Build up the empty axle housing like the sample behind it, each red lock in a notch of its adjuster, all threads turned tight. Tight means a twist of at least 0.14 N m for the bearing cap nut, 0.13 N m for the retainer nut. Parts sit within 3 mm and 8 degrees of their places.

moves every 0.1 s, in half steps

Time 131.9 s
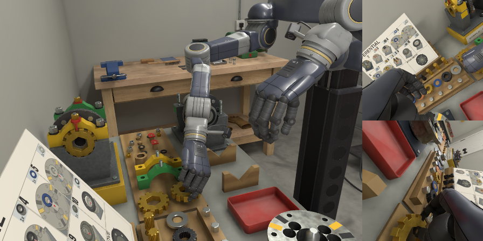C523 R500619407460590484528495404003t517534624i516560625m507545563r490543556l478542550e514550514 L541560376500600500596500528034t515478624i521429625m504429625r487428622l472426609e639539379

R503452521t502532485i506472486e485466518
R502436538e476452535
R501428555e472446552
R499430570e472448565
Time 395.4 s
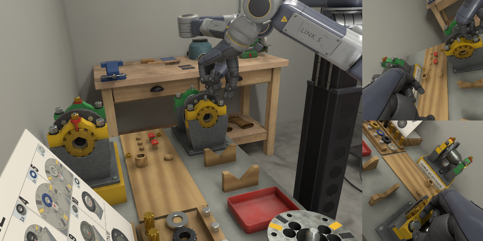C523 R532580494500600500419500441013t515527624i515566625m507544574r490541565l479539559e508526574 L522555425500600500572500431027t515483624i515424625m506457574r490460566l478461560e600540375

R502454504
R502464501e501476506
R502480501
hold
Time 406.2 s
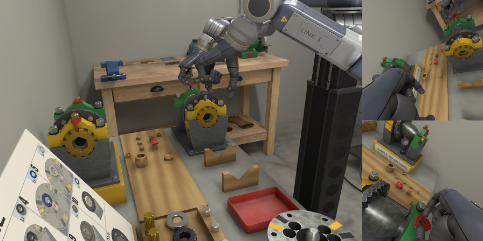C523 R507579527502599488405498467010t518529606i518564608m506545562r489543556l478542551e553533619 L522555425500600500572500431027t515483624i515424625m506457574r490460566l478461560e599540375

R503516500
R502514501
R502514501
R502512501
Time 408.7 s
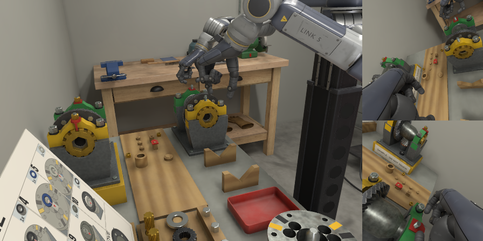C523 R507576527502599488405498468021t517522607i517572608m506544574r490540566l479539559e552532618 L522555425500600500572500431027t515483624i515424625m506457574r490460566l478461560e599540375

R482446478e444454474
R458474450504500501500
R443508437504502501500
R443542434503502503500
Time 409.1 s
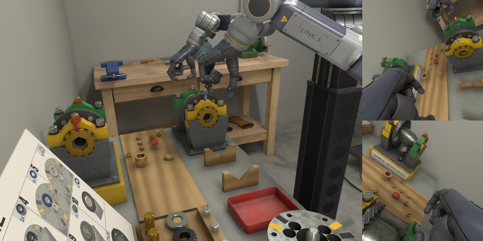C523 R497573516502600492405499468021t517522607i517572608m506544574r490540566l479539559e535526610 L522555425500600500572500431027t515483624i515424625m506457574r490460566l478461560e599540375

R446560440503502503500
R452566445503502503500e439528436
R454570446503502503500
R454574446505502504500
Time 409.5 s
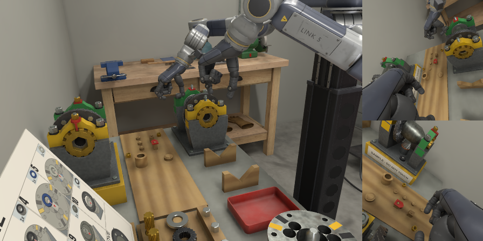C523 R486588504501600495405499469021t517522607i517572608m506544574r490540566l479539559e521532596 L522555425500600500572500431027t515483624i515424625m506457574r490460566l478461560e599540375

R454576449505502504500
R454576449503502503500e467536433
R454574452503502503500
R459570456503500503500
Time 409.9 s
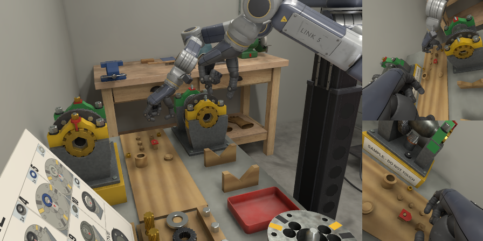C523 R475605493499600498404499471021t517522607i517572608m506544574r490540566l479539559e513541581 L522555425500600500572500431027t515483624i515424625m506457574r490460566l478461560e600540375

R467558462503500503500
R475542474
R487524487
R497508497
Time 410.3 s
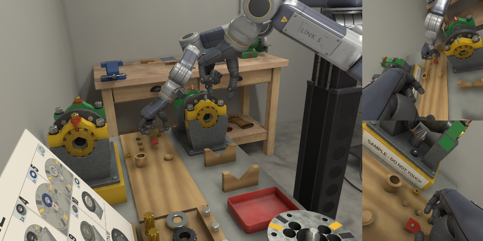C523 R470613487499600499404499470021t517522607i517572608m506544574r490540566l479539559e511546572 L522555425500600500572500431027t515483624i515424625m506457574r490460566l478461560e600540375

hold
hold
R502500501
R502508501
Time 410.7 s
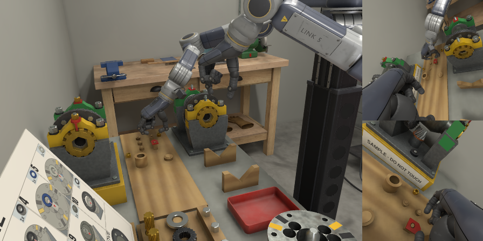C523 R470613487499600499404498471021t517522607i517572608m506544574r490540566l479539559e511546572 L522555425500600500572500431027t515483624i515424625m506457574r490460566l478461560e600540375

R502520501e499504492
R502528501500502500500
R503530500
R503528500500500500500
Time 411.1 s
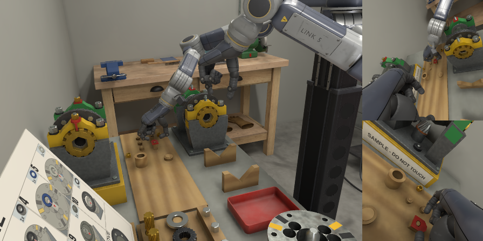C523 R470618487499600499404499471021t517522607i517572608m506544574r490540566l479539559e512549571 L522555425500600500572500431027t515483624i515424625m506457574r490460566l478461560e600540375

R502524501
R502518501
hold
hold
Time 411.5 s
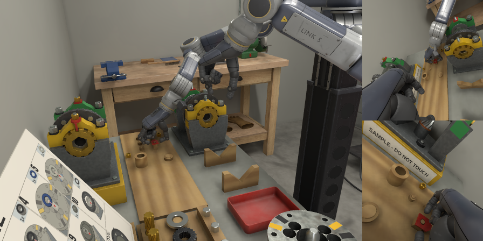C523 R470622487499600500404499471021t517522607i517572608m506544574r490540566l479539559e512551570 L522555425500600500572500431027t515483624i515424625m506457574r490460566l478461560e600540375

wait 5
Rt501505500i501495500
hold
Ri501495500
Ri500495500
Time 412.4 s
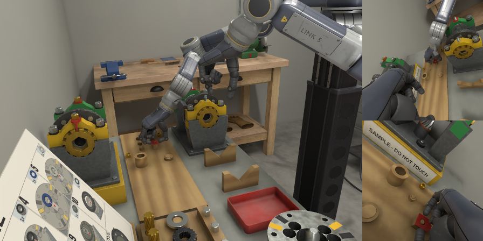C523 R470622487499600499404499471015t517526607i517568608m506544574r490540566l479539559e512551571 L522555425500600500572500431027t515483624i515424625m506457574r490460566l478461560e600540375

Rt500501499i500495500
Rt500502499i500495500
Rt500503500i501495500
Rt500501500i500499500
R503498503t500502499i501498498m500500499r500500499
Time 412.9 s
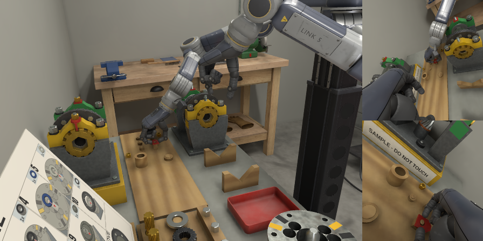C523 R470622487499600499404499471010t517528607i518563609m506544574r490540566l479539559e512551571 L522555425500600500572500431027t515483624i515424625m506457574r490460566l478461560e600540375

Rt500504498i501496497m500500497r500500497l501501498
Rt500503499l501500497
Rt500504499i501494498m500500497r500500497l501500497
Rt500504498i501493497m500500497r500500497l500500497
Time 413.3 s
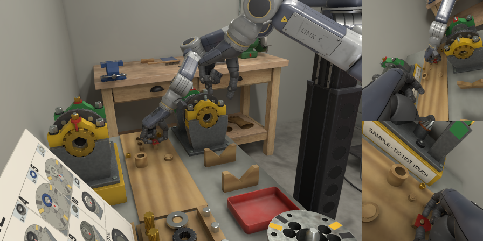C523 R470622487499600499404499471010t518529607i518564608m506544571r490540564l479539557e512551571 L522555425500600500572500431027t515483624i515424625m506457574r490460566l478461560e600540375

Rt500505498i501492497m500500497r500500497
Rm500500497r500500497l500501498
hold
R500498503t500505497m500500497r500501497l501501498
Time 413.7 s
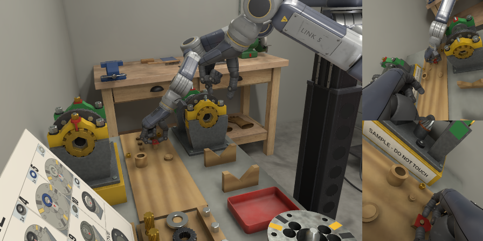C523 R470622487499600499404499471010t518529607i518563608m506544567r490540560l479540554e512551571 L522555425500600500572500431027t515483624i515424625m506457574r490460566l478461560e600540375

R502480501
R502460501500498500500m500500497r500501498l500501498e492474506
R503456503500484500500
R506464502500470500500
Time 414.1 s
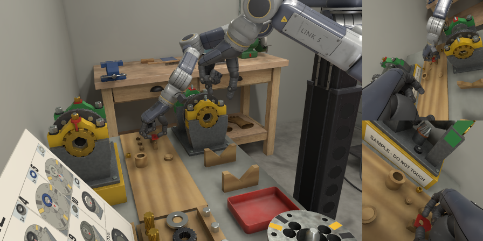C523 R470616487499600500406499466010t518529607i518563608m506544564r490541557l479541552e511546573 L522555425500600500572500431027t515483624i515424625m506457574r490460566l478461560e600540375

R510468503500464500500m500501499r500501499l500501499
R513470503500462500500
R513470503500462500500e501462524
R516472503498464499500e501458521
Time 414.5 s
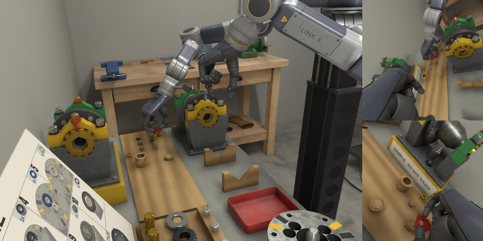C523 R473609487499600500419499441010t518529607i518563608m506545563r490542556l478542551e512539579 L522555425500600500572500431027t515483624i515424625m506457574r490460566l478461560e600540375

R517472501498464499500
R517472501500462500500
R519472503500462500500
R519474505500464500500
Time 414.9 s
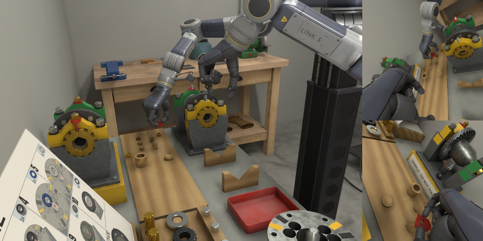C523 R476603488499600499439499421010t518529607i518563608m506545563r490542556l478542551e512532583 L522555425500600500572500431027t515483624i515424625m506457574r490460566l478461560e600540375

R519474503500462500500
R520474501500462500500
R520474504500462500500
R523474504500462500500e503506505
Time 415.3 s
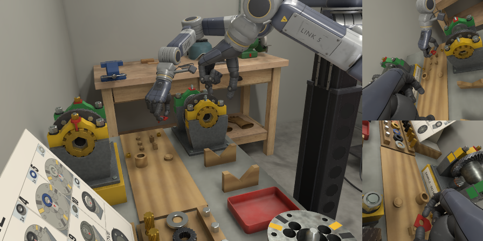C523 R480598488499600499463499407010t518529607i518563608m506545563r490542556l478542551e514530585 L522555425500600500572500431027t515483624i515424625m506457574r490460566l478461560e600540375

R522476502498462499500e502508501
R522476502500462500500e503518503
R523476504500462500500e501520498
R523476504500462500500e498514493
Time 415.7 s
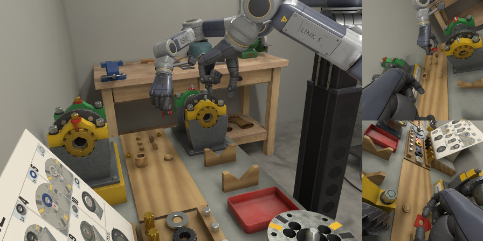C523 R485592488500600499491499400010t518529607i518563608m506545563r490542556l478542551e515533586 L522555425500600500572500431027t515483624i515424625m506457574r490460566l478461560e600540375

R522476502500464500500e496508492
R524478502500464500500e493504486
R524478502500462500500
R522476502500462500500
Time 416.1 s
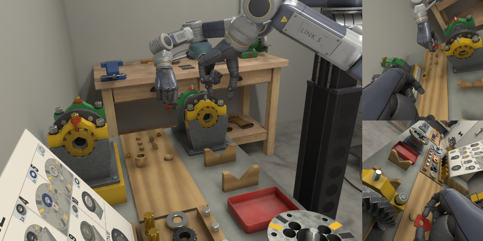C523 R489588488500600498516499401010t518529607i518563608m506545563r490542556l478542551e514534584 L522555425500600500572500431027t515483624i515424625m506457574r490460566l478461560e600540375

R524478502501462498500
R524478502501464498500
R524478502500464500500e488490477
R525478505500462500500
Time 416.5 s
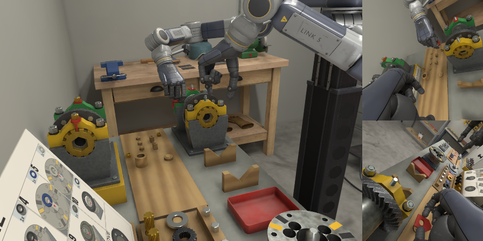C523 R494583489501600499546498411010t518529607i518563608m506545563r490542556l478542551e512533580 L522555425500600500572500431027t515483624i515424625m506457574r490460566l478461560e600540375

R526478503500462500500
R524480502500464500500
R526480503500464500500
R526480503500464500500e489490473
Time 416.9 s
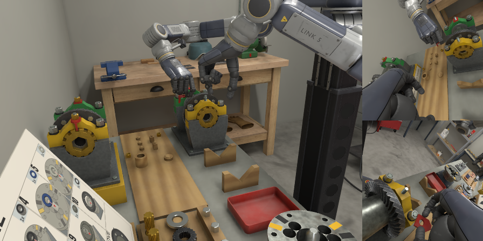C523 R499578489501600499569498428010t518529607i518563608m506545563r490542556l478542551e509532576 L522555425500600500572500431027t515483624i515424625m506457574r490460566l478461560e600540375

R526482503500462500500e489482473
R527482505500462500500e489486470
R529482503501464498500
R529482503501464498500
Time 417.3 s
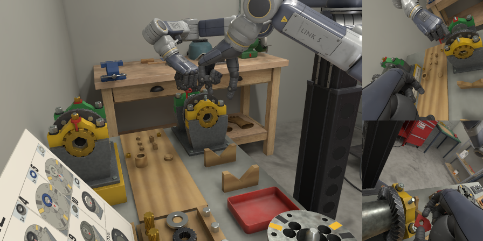C523 R505574489502600499587498451010t518529607i518563608m506545563r490542556l478542551e507530570 L522555425500600500572500431027t515483624i515424625m506457574r490460566l478461560e600541375

R529484503500464500500
R529486503500462500500
R530488504500462500500e493488471
R530492504500464500500
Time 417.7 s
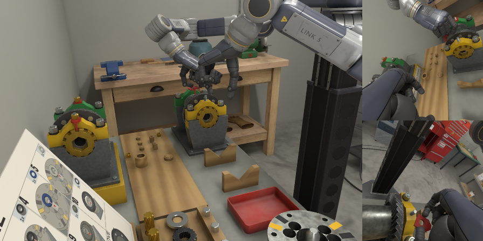C523 R510572490502600500597498474010t518529607i518563608m506545563r490542556l478542551e506528564 L522555425500600500572500431027t515483624i515424625m506457574r490460566l478461560e600540375

R532498503502464501500
R532504503500464500500
R526514503500462500500e496496471
R519522503500464500500e494476469
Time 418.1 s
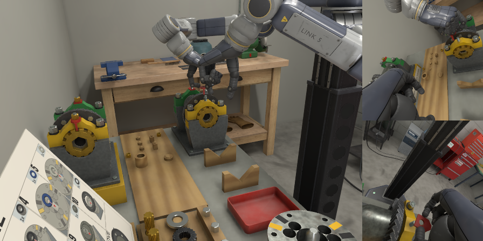C523 R517573490501600500600499506010t518529607i518563608m506545563r490542556l478542551e505528558 L522555425500600500572500431027t515483624i515424625m506457574r490460566l478461560e600540375

R510522503500468500500e496480473
R505518504500474500500e498490477
R503512503500486500500e498494483
R503504503500496500500
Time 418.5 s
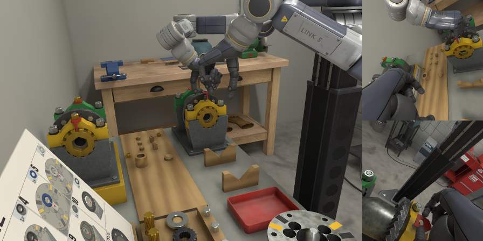C523 R518577490501600501597498524010t518529607i518563608m506545563r490542556l478542551e504524554 L522555425500600500572500431027t515483624i515424625m506457574r490460566l478461560e600540375

hold
hold
R502498501507500501500e500488487
R500498500513498503500e500476472
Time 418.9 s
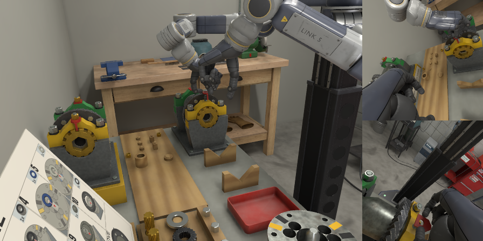C523 R519577490501600503597498525010t518529607i518563608m506545563r490542556l478542551e504523553 L522555425500600500572500431027t515483624i515424625m506457574r490460566l478461560e600540375

R501500498516498506500
R503500500515500504500e501478470
R502498501509500502500
hold
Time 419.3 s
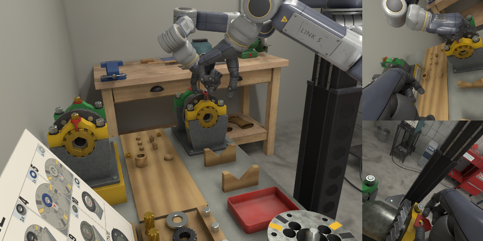C523 R519577490499599513597498525010t518529607i518563608m506545563r490542556l478542551e504518547 L522555425500600500572500431027t515483624i515424625m506457574r490460566l478461560e599541375

R502500504
hold
hold
hold
R503500503
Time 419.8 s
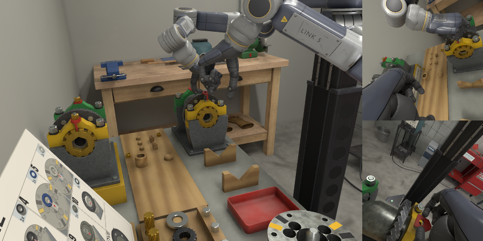C523 R519577490499599513597498525010t518529607i518563608m506545563r490542556l478542551e504519547 L522555425500600500572500431027t515483624i515424625m506457574r490460566l478461560e599541375

R503502503
hold
hold
hold
R503504503
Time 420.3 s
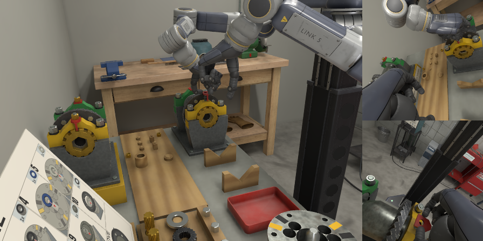C523 R519577490499599513597498525010t518529607i518563608m506545563r490542556l478542551e504519547 L522555425500600500572500431027t515483624i515424625m506457574r490460566l478461560e599541375

R503508503
R500512503499500502500
R500514503
R502516504
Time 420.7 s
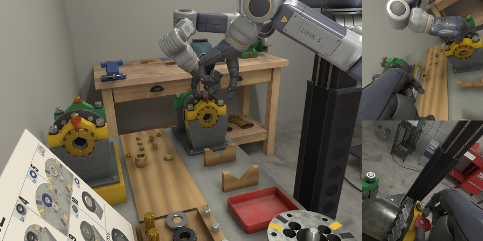C523 R519580490498599512597499525010t518529607i518563608m506545563r490542556l478542551e504520547 L522555425500600500572500431027t515483624i515424625m506457574r490460566l478461560e599541375

R503516503
R502514501
R502512501
hold
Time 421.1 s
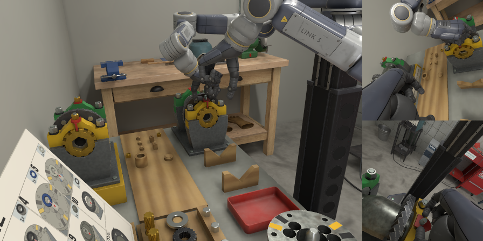C523 R519584490498599513597499525010t518529607i518563608m506545563r490542556l478542551e504522547 L522555425500600500572500431027t515483624i515424625m506457574r490460566l478461560e599541375

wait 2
R502500504t500503498i501496498
Rt500499500i500499500
Rt500498500i500502500
Rt500497501i500503500
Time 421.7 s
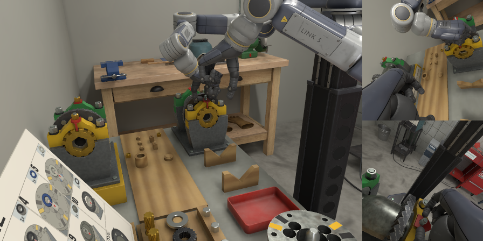C523 R519584490498599512597499525011t518528607i518563608m506545563r490542556l478542551e504523547 L522555425500600500572500431027t515483624i515424625m506457574r490460566l478461560e599541375

Rt499494501i499507500m500499502r500499502l500499501
Rt499497499m500499506r500499504l500498504
Ri499503499m500498507l501497504
Rt500500499m500500506r500499506l501499505
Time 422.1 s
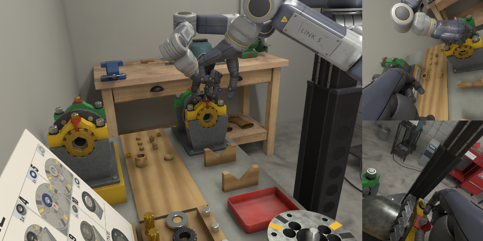C523 R519584490498599512597499525018t517524606i517570608m506543568r490541560l478540554e504523547 L522555425500600500572500431027t515483624i515424625m506457574r490460566l478461560e599541375

Rm500500505
Rm500501504r500500504l500500503
Rr500500502
Rl500500502
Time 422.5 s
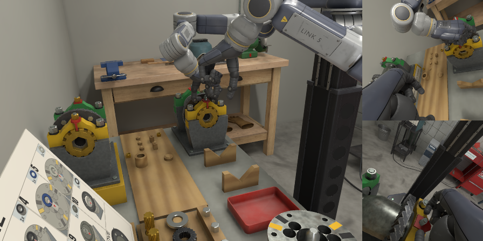C523 R519584490498599512597499525018t517524606i517570608m506543573r490540565l479539558e504523547 L522555425500600500572500431027t515483624i515424625m506457574r490460566l478461560e599541375

Rr500500501
R502490501
R502474501e501480498
R502460501
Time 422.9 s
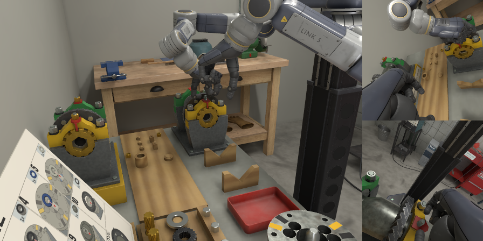C523 R519581490498599512597499525018t517524606i517570608m506544574r490540566l479539559e504521547 L522555425500600500572500431027t515483624i515424625m506457574r490460566l478461560e599541375

R503450503
R502462504
R500490503
R500506503
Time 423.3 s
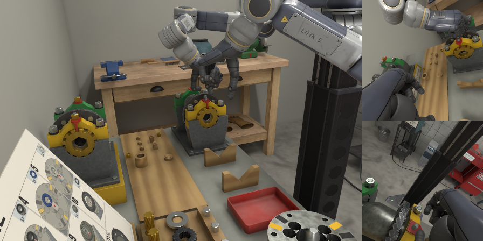C523 R519575490498599512597499525018t517524606i517570608m506544574r490540566l479539559e504518548 L522555425500600500572500431027t515483624i515424625m506457574r490460566l478461560e599541375

hold
hold
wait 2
Rt500498504i499504506
Rt501489514i498514515
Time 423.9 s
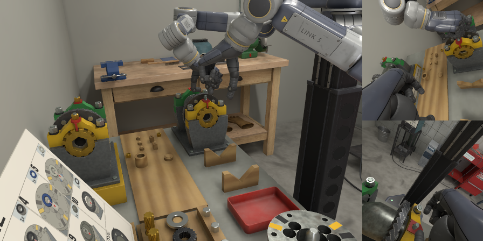C523 R519575490498599512597499525021t517522609i516573612m506544574r490540566l479539559e504518547 L522555425500600500572500431027t515483624i515424625m506457574r490460566l478461560e599541375

Rt500477517i498527515
Rt499471511i500528507
Rt500478503i501518501
Rt499489499
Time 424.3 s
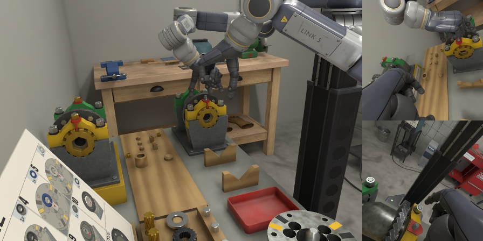C523 R519575490498599512597499525066t517493624i515604624m506544574r490540566l479539559e504518547 L522555425500600500572500431027t515483624i515424625m506457574r490460566l478461560e599541375

Rt498495499
hold
Rt499498500
hold
R502496504t500509501i500496501
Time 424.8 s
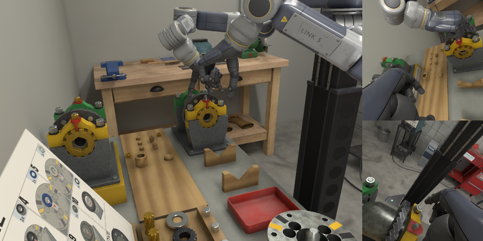C523 R519575490498599512597499525072t515487623i515605624m506544574r490540566l479539559e504518547 L522555425500600500572500431027t515483624i515424625m506457574r490460566l478461560e599541375

R498480506498510499500t500512502i500489502
R490462509497524500500t500514501i500488501e501482524
R472458518497532500500i500487500e503474537
R456466525497534500500i500489500
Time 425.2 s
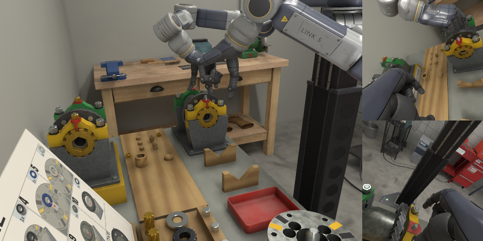C523 R515569492500599511599499511050t515502626i515591626m506544574r490540566l479539559e505514553 L522555425500600500572500431027t515483624i515424625m506457574r490460566l478461560e600540375

R446486531497534500500i500488500
R443500531497536500500t500502498i500488500
R443512531497536500500t500509500i500489500
R445520529496534502500t500511500i500489500e505510535
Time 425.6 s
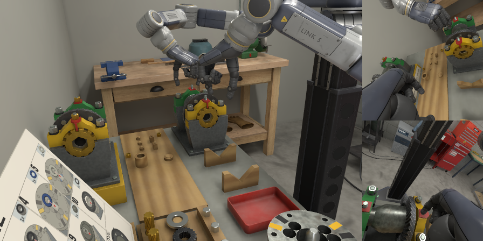C523 R503568498503600509599499483037t515507624i515575626m506544574r490540566l479539559e506516563 L522555425500600500572500431027t515483624i515424625m506457574r490460566l478461560e600540375

R447528529496534502500t500511500i500495500e506512534
R450532529497536503500t500510500i500496500e504518529
R451534527499536502500t500510500e507518529
R453538526497536503500t500501499i500495499
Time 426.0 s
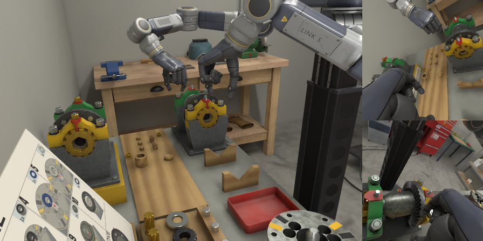C523 R491575504504600506591499458020t515521625i516569626m506544574r490540566l479539559e507519570 L522555425500600500572500431027t515483624i515424625m506457574r490460566l478461560e600540375

R456542525497534503500t500505499i500492498m500500498r500500498l500500498
R460544524497534503500t500501500i500499500m500500501r499500500l501500500
R464548522497536503500t500506500i500498500m500499500r499500500
R465552520497536503500t500501501i499505501m500500501r500500501l500500501e509526523
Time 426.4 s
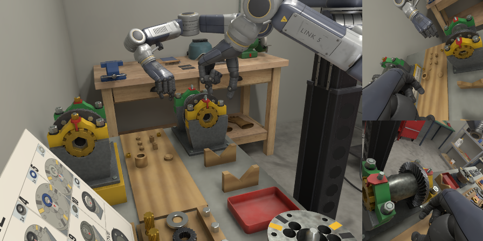C523 R482585509504600503576500435015t515524624i516565625m506543574r490540565l479539559e509525576 L522555425500600500572500431027t515483624i515424625m506457574r490460566l478461560e600540375

R469554519497534503500t500501500e509526520
R470554517497534503500e509532518
R476558514497536503500i500501500e510534519
R480560512499536504500e513528521
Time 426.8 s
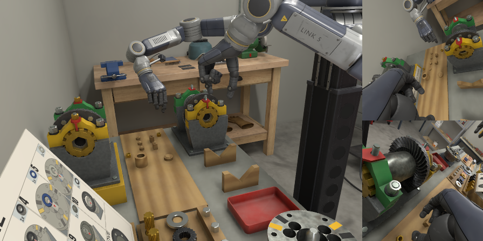C523 R475596512503600501559499419015t515526624i515568626m507544574r490540566l478539559e512531581 L522555425500600500572500431027t515483624i515424625m506457574r490460566l478461560e600540375

R487562510499534504500
R491560508499534504500
R496552505499530502500
R500538503499522502500
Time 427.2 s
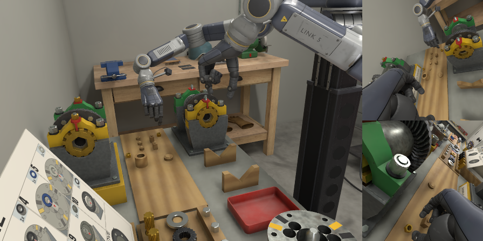C523 R472611514501600500533500406015t515526624i515568625m507544574r490540566l478539559e515539586 L522555425500600500572500431027t515483624i515424625m506457574r490460566l478461560e600540375

R502520501
hold
hold
R502498501500502500500
